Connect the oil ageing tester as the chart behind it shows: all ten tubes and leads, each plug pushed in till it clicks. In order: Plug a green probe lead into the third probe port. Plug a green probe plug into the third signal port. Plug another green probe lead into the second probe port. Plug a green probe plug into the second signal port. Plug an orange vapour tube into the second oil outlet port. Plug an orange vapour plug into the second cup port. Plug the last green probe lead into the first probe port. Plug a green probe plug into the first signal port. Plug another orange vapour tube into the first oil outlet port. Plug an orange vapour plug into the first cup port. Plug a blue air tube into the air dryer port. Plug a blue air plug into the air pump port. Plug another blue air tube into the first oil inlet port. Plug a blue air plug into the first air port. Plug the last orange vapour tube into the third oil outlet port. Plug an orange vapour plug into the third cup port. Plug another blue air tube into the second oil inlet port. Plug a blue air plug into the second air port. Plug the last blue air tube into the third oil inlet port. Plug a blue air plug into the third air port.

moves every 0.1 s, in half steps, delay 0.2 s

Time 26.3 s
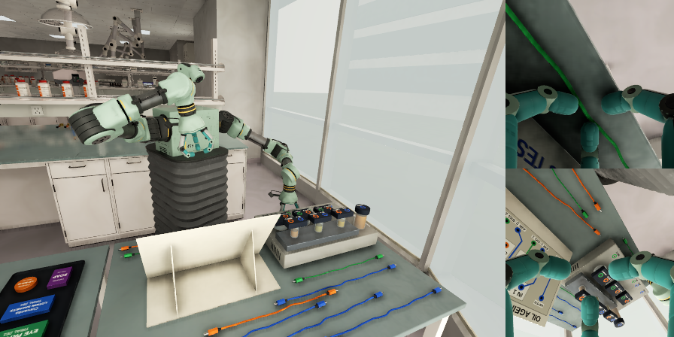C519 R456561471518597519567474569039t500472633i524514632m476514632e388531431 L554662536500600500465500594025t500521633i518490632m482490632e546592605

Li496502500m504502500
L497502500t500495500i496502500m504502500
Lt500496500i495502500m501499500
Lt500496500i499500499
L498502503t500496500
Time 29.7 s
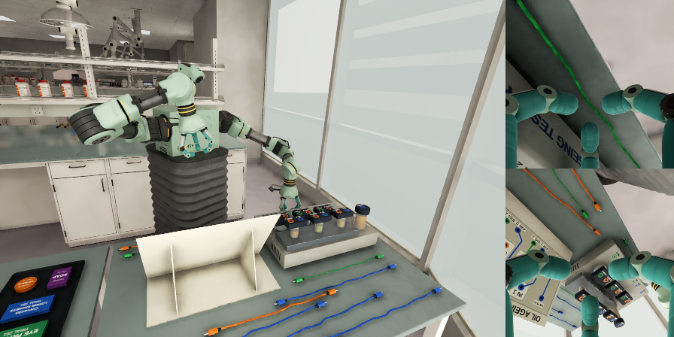C519 R456561471518597519567474569039t500472633i524514632m476514632e388531431 L554649536500600500466500594027t500521632i518490632m481489633e549585607

L499474502
hold
hold
hold
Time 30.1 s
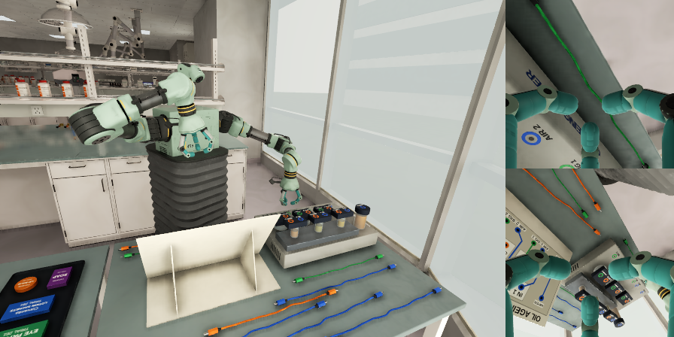C519 R456561471518597519567474569039t500472633i524514632m476514632e388531431 L554643536500600500466500594027t500521632i518490632m481490633e550582607

L496514499500498500500
L492534497500496500500
L489560494502494501500
L488578493500492500500
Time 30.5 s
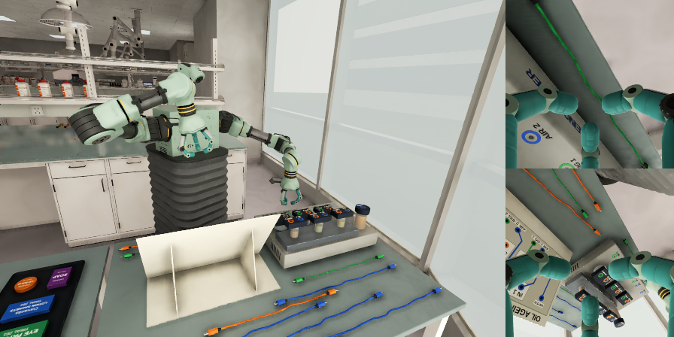C519 R456561471518597519567474569039t500472633i524514632m476514632e388531431 L554645536500600500465500594027t500521632i518490632m481490633e550584606

L491578495
L493570500500496500500
L496548502
L495530506
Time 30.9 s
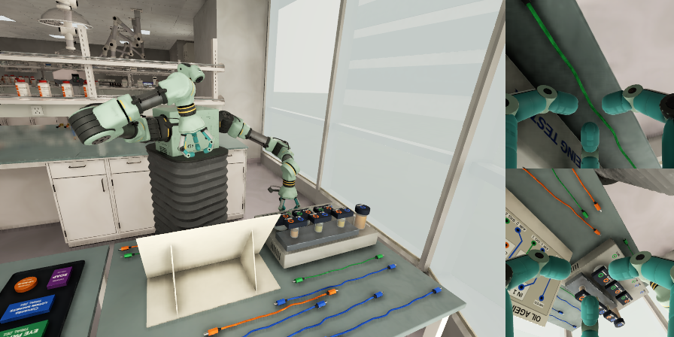C519 R456561471518597519567474569039t500472633i524514632m476514632e388531431 L552657535500600500462499592027t500521632i518490632m481490633e547591605

L495514509
L495504514
L496500512
L495498509
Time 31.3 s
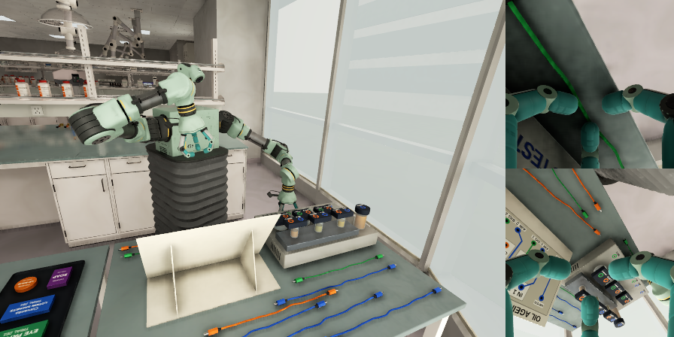C519 R456561471518597519567474569039t500472633i524514632m476514632e388531431 L552662536500600501461499592027t500521632i518490632m481490633e546593605

L499498502
L501498496
L502498491
L502498491m501499500
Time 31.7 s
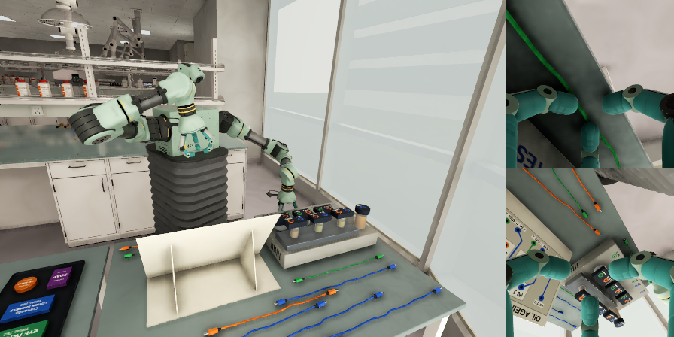C519 R456561471518597519567474569039t500472633i524514632m476514632e388531431 L552662536500600501461499592026t500521632i518490632m482490633e546593606

L500498493
hold
hold
hold
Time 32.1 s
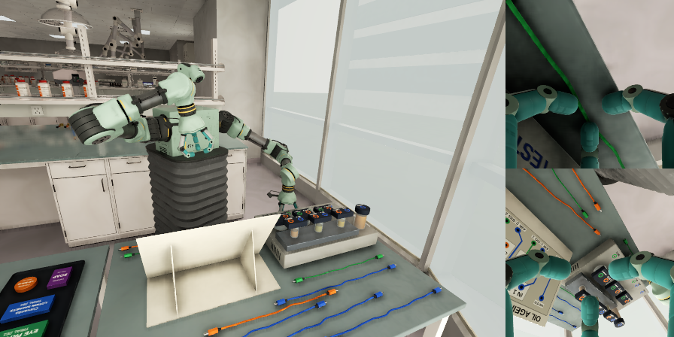C519 R456561471518597519567474569039t500472633i524514632m476514632e388531431 L552662535500600501461499592026t500521632i518490632m482489633e546593604

L498496499
L497496498498500499500m499500500
L498496496
L496498495
L497502498e502498491
L498504499
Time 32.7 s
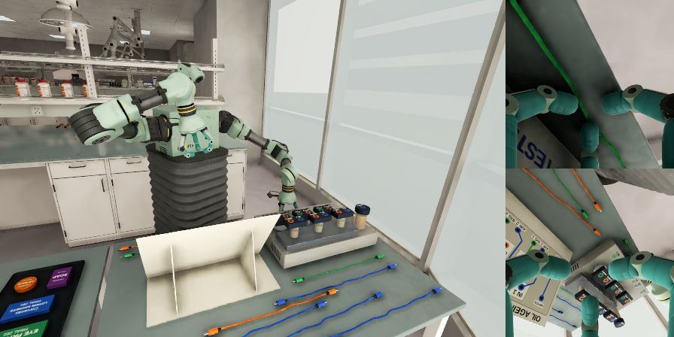C519 R456561471518597519567474569039t500472633i524514632m476514632e388531431 L552662534500600500461500592026t500521632i518490632m482489633e546593604

L499506502
L499508502
hold
L496506502
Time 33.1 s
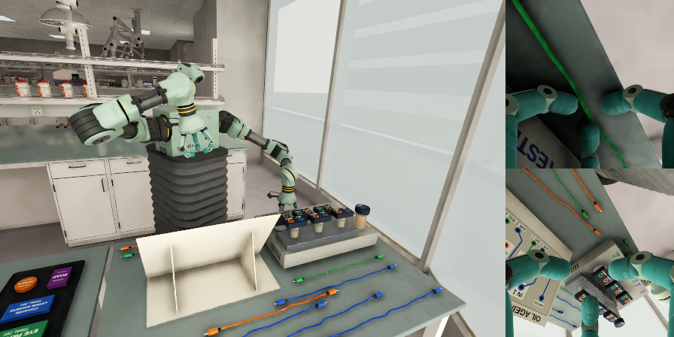C519 R456561471518597519567474569039t500472633i524514632m476514632e388531431 L552662534500600500461500592026t500521632i518490632m482490631e546593604

Lm499499502
Lm499498503
hold
Lm499498504
L495504504
L492506507
L491508511m498497504
L488508516500500503500
L488508519m498498504
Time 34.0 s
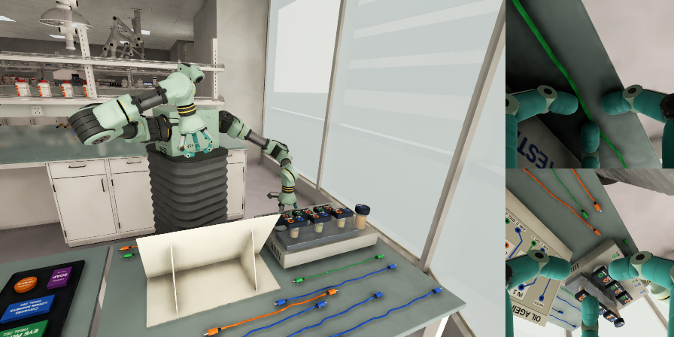C519 R456561471518597519567474569039t500472633i524514632m476514632e388531431 L552662534501600500461501592026t500521632i518490632m482490632e546593604

L487506520
L489502517m498501504
L490498513m498503504
L495496504m498504503
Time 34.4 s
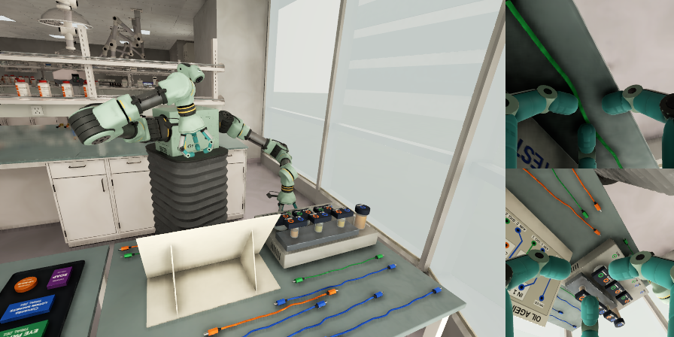C519 R456561471518597519567474569039t500472633i524514632m476514632e388531431 L551662536501600499462501592027t500521632i518490632m482485633e546593606

L499496494m497505502
L501500488
L503506490m498503501
L502512494
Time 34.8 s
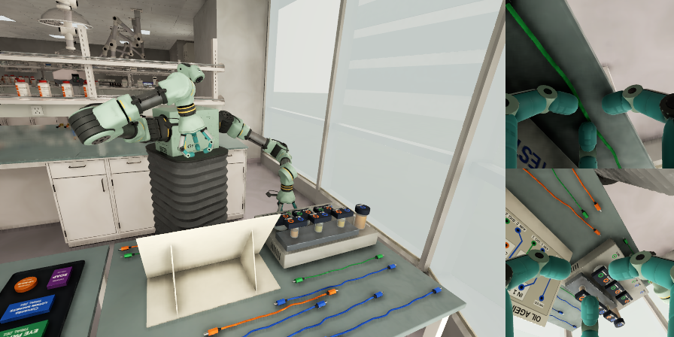C519 R456561471518597519567474569039t500472633i524514632m476514632e388531431 L551661536500600500462500592026t500521632i518490632m482489634e546592605

L501514498
L497514500m498497502
L496512502m498496503
Lm497494503
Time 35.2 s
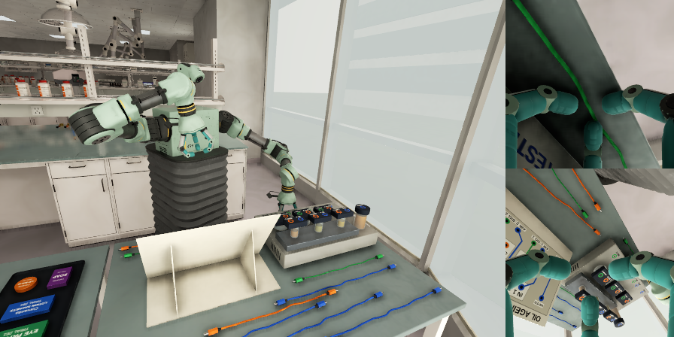C519 R456561471518597519567474569039t500472633i524514632m476514632e388531431 L552662534500600500461500592025t500521632i518490632m482494631e546593604

Lm497493504
hold
Lm497492505
L496508502t500500501m497491506
L497500500m497490506
L497494500i501500501m497490506
L497492498m497489506
Lm496490505
